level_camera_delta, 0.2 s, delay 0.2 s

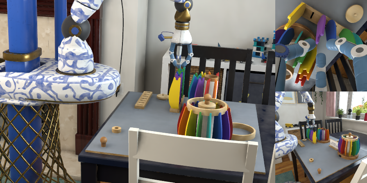R 195 441 1851, 0 100 1, 21 -1 98, 21, tips 0 -19 146, 15 9 146, -16 9 146. Base. Camera 640, 1 29 96, 100 -4 0

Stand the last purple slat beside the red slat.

R499509499500499501499t500500500i500499500m500500500 B500500500
